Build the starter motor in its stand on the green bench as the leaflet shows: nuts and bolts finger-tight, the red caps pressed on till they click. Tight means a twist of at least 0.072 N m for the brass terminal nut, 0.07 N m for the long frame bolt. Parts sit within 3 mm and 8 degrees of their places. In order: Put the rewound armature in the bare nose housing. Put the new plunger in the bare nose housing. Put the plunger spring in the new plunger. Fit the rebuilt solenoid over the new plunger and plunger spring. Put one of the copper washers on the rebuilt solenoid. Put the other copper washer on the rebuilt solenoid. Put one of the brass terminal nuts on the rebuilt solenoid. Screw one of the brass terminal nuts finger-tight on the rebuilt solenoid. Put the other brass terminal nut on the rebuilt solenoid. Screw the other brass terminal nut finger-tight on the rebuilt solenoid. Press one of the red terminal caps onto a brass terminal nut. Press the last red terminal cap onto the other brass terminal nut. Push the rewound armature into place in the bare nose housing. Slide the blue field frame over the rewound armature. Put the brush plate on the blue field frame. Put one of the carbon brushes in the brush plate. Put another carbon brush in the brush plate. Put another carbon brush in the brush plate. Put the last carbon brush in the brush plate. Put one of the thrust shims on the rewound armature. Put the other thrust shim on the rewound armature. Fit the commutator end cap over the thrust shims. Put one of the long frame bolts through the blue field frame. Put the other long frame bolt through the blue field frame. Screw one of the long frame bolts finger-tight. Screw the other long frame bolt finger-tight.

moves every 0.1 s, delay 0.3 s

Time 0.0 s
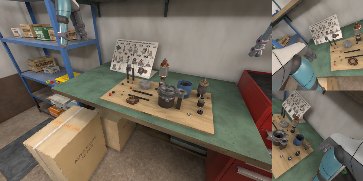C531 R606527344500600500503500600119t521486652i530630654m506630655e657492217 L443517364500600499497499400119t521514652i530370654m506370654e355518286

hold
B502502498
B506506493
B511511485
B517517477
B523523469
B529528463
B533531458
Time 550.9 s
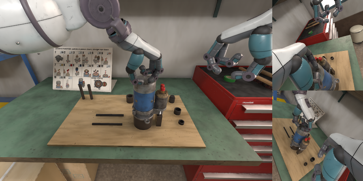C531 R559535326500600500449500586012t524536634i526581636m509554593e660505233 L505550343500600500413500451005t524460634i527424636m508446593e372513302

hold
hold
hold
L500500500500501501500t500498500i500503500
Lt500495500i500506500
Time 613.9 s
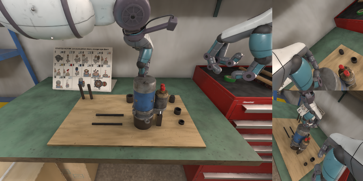C531 R559535326500600500449500586012t524536634i526581636m509554593e660505233 L505549360499600500470500405000t524456633i527432636m509446593e384499305

L501501500499542499500t500496499i501504498
L501502500499542499500i500506497m500500496e497531508
L502502500499542499500t500496498m500500496
L502502500499543499500t501495498i501507497m500500496
L501502500499544500500m500500496e521525519
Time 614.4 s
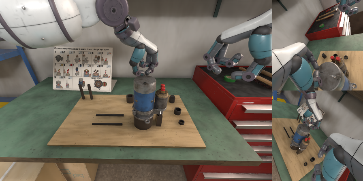C531 R559535326500600500449500586012t524536634i526581636m509554593e660505233 L506550360499600500414499448000t524455633i527431636m509446588e379513306

L501502500499544500500t501493497i501507496m500500496
L501502500499544501500
L500502500499544501500m500499497e538517522
L500502500499543501500
L500502500499531501500e531503514
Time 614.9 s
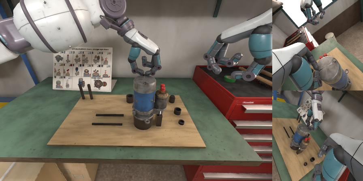C531 R559535326500600500449500586012t524536634i526581636m509554593e660505233 L506549360500600501402500522000t524455633i527431636m509446582e389526315

hold
L500502500499503501500
Li501507497m500499499
Lt501494497i501506497
L499502500500499501500t501497499i501503499m500500499
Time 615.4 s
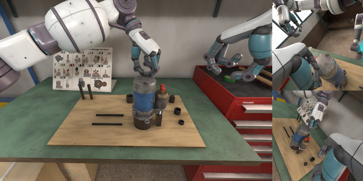C531 R559535326500600500449500586012t524536634i526581636m509554593e660505233 L506550360500600500420500561000t524455633i527431635m509445580e400529321

L499502501500496501500t500501500i500499500m500501501
L499502501500484500500
L499501501500470500500t500502500e470495486
L499500500500460500500i500498500
L499499499501456499500t500503500i499497500e462483478
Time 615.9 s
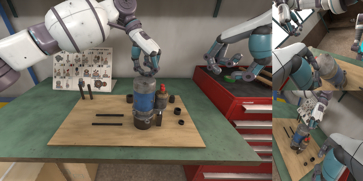C531 R559535326500600500449500586012t524536634i526581636m509554593e660505233 L506550360499600500415499553000t524456633i527430635m509445580e398529320

L499499499501455499500t500504500i499495500
L499499499501455498500t500502500i499495501
L499500499501456498500m500501506e477473479
L499499500501456499500i500499500m500501509
L498499499501457499500
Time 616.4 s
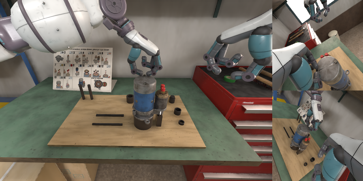C531 R559535326500600500449500586012t524536634i526581636m509554593e660505233 L506550360498600499402498482004t523460633i527425635m509445580e382520310

L499499499501457499500e501467489
L499499499501467499500m500500503
hold
L500500500501496500500t501500500m499500503
L500500501
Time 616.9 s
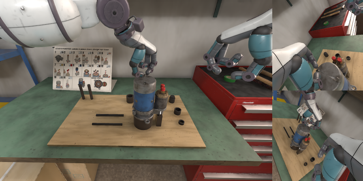C531 R559535326500600500449500586012t524536634i526581636m509554593e660505233 L505550360500600499438499422004t523459633i527424635m509446589e379505304

hold
L501500500500508500500
L501500500500522500500
L500501501500523500500e495515502
L500501501500513500500
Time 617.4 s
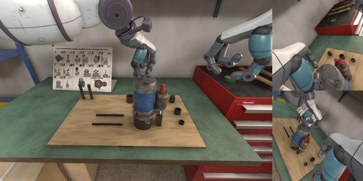C531 R559535326500600500449500586012t524536634i526581636m509554593e660505233 L505550360500600500438500422004t524460633i527424635m508446592e379505304

hold
L501499499
hold
hold
hold
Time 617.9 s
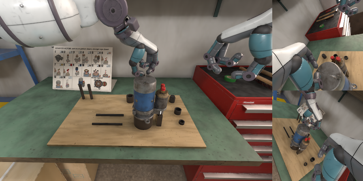C531 R559535326500600500449500586012t524536634i526581636m509554593e660505233 L506550360500600500423500437004t524460633i527424635m508446592e378509304

L499501500
L499501500
hold
hold
hold
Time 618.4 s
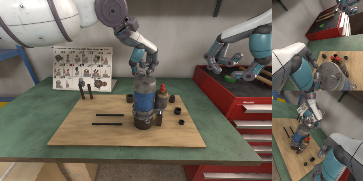C531 R559535326500600500449500586012t524536634i526581636m509554593e660505233 L505550360500600500423500437004t524460633i527424635m508446592e378509304

L500500500500501500500t500496500i500504500
Lt500495500i501505500
L500500500500502500500t500495500
L500500500500504500500t500496500i501505500
L500500500500513500500t500497500i500505500
L501500500500524500500t500502500i500502500
L501501501500531500500t501496497i501505496m500500499
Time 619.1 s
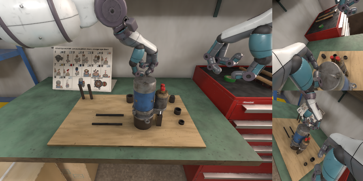C531 R559535326500600500449500586012t524536634i526581636m509554593e660505233 L505550360500600500421500439000t524455634i528430635m508446592e378510304

L501502501499534500500t501490494i502510493m501500496e510523513
L500502500499535500500t501491495i501508495
L501501500499533500500t501490495i502510495m500500496
L500501500499521500500t501489495m500500496
Li502511495m500500496
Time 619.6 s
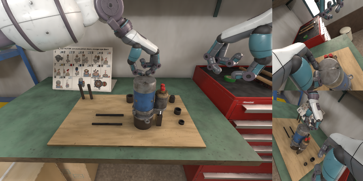C531 R559535326500600500449500586012t524536634i526581636m509554593e660505233 L506550360500600500401500486000t524455633i527430635m509446589e381520310

L500501500500501501500t501488494i502511494m500500496
hold
Lt501490495i501509495
Lt500497499i500503499m500500501
L499501500500497500500t500501500i500499500e496497497
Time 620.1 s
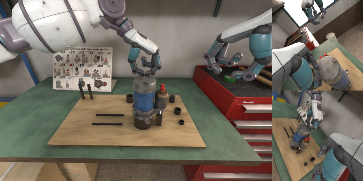C531 R559535326500600500449500586012t524536634i526581636m509554593e660505233 L506550360500600500400500505000t524455633i528431635m509446583e385523313

L499501501500486500500i500499500e490490492
L499501501500475500500t500502500i500498500m500500501
L499500500500468500500
L499500499501466499500t500504500i499497500e486474484
L499499499501465499500i499495500
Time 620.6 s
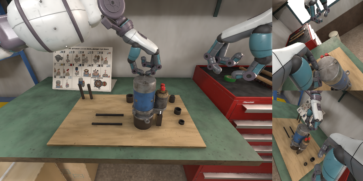C531 R559535326500600500449500586012t524536634i526581636m509554593e660505233 L506550360499600499401499487000t524456633i527429635m509446584e382520310

L499499499501467499500
L499500500501478500500m500500502
L500500501501491500500m500500505
Lm500500506
L500500500m500500505
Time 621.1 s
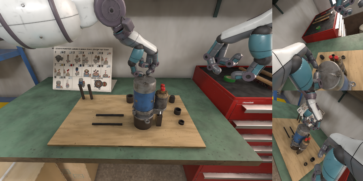C531 R559535326500600500449500586012t524536634i526581636m509554593e660505233 L505550360500600499422499438004t524459633i526424635m509446585e377509304

hold
Lm500499502
hold
L500499499
hold
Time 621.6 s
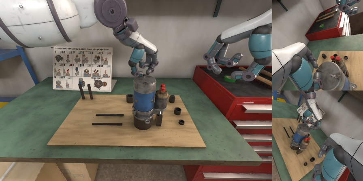C531 R559535326500600500449500586012t524536634i526581636m509554593e660505233 L505550360500600500423500437004t524460633i526424635m509446592e378509304

hold
hold
L500500500500486500500e503487497
L499500500499471500500
L500499499500463500500e512471496
L500499499501464500500
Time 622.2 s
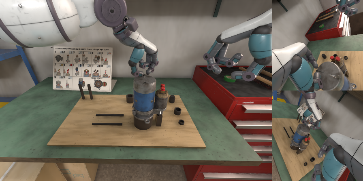C531 R559535326500600500449500586012t524536634i526581636m509554593e660505233 L505550360500600499427500432005t524460633i526424635m509445593e378507303

L500499500501477500500
L500500500
L499500501500498501500
hold
hold
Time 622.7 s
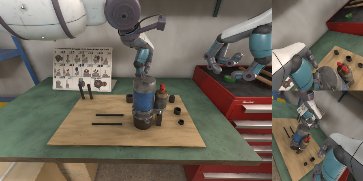C531 R559535326500600500449500586012t524536634i526581636m509554593e660505233 L505550360501600499464500407005t524460633i526424635m509445593e382498303

hold
hold
L500501500
hold
L501501500
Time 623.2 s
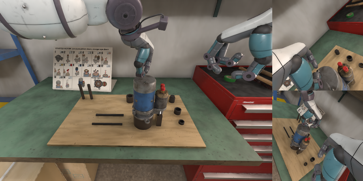C531 R559535326500600500449500586012t524536634i526581636m509554593e660505233 L505549360500600499465499406005t524460633i526424635m509445593e383497303

hold
hold
hold
Lt500496500i500503500
L499500500500501500500t500495500i500505500
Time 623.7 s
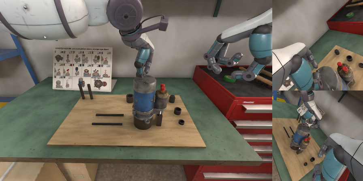C531 R559535326500600500449500586012t524536634i526581636m509554593e660505233 L505550360500600499465499406005t524460633i526424635m509445593e383497303

L500500500500502500500
L500500500500504500500t501496500i501505500
L500500501500513500500t500497500i500505500e491507498
L500500501500524500500t500496500i500505500
L500501501500531500500t500498498i500503498
L501502500500534499500t502492495i502508495m500500497e489526503
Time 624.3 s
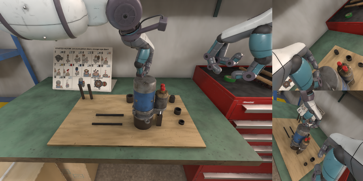C531 R559535326500600500449500586012t524536634i526581636m509554593e660505233 L505550360500600499461499408000t524454634i527430636m509445593e382499303

L501502500500535499500t502486491i503513491m500501496
L501501500500533499500t502484491i503515491
L501501500499522500500i503516491m500500496
L501501499499509500500m500500496
Lt502484491m500500496
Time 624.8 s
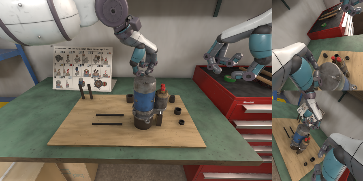C531 R559535326500600500449500586012t524536634i526581636m509554593e660505233 L506549360500600500418500443000t525454634i528430636m509446589e378511304

Lm500500496
Lt502487493i502512493m500500498
L500501500500499500500t501496498i501504498m500500501e501495499
L500501500500497500500t500501500i500499500m500500503
L500501500500486500500m500500502
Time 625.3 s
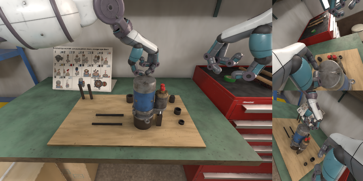C531 R559535326500600500449500586012t524536634i526581636m509554593e660505233 L506549360500600499411500454000t523454634i527431636m509446583e378513305

L499501500500475500500t500501500i500498500
L499500499500468500500t500502500e503474492
L499499499500466500500t500504500i499497500
L500499499501465500500t500504500i499495500m500500503
L500499500501468500500m500500505e516475499
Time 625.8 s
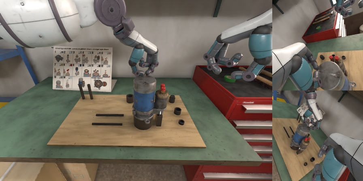C531 R559535326500600500449500586012t524536634i526581636m509554593e660505233 L505550360500600499425499434000t523455634i527429636m509446586e378506303

L500499500501479501500t501501500m500500506
L500499500
hold
Lm500500501
hold
